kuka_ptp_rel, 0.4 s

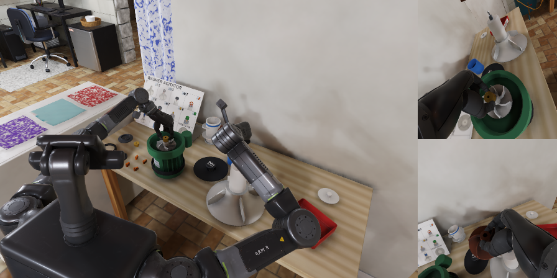R joints 93 43 -56 111 -136 86 -62, 612 -159 366, 55 56 -62, 71 -70 0, 11, tips 15 29 124, 15 65 125, 7 45 63, -10 43 56, -22 42 51. L joints 95 21 -61 40 97 -84 -57, 673 162 199, 0 0 -100, -27 96 0, 11, tips 16 -29 124, 15 -64 125, 6 -45 62, -10 -43 56, -22 -42 51. Torso joints 190. Base. Camera -158 -365 928, 74 28 -61, 37 -93 2

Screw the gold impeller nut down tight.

R: PTP_REL {A1 -0.18, A2 0.10, A3 -0.04, A4 0.05, A5 -0.06, A6 -0.13, A7 0.04}
R: GRIP(0.0)
L: PTP_REL {A1 -1.88, A2 10.27, A3 -6.69, A4 26.12, A5 -15.67, A6 14.93, A7 49.26}
L: GRIP(15.2)
L: SET_thumb({thumb_x -0.4, thumb_y 8.7, thumb_z 1.7})
L: SET_index({index_x -1.1, index_y -9.5, index_z 1.8})
SET_torso({t1 0.8})
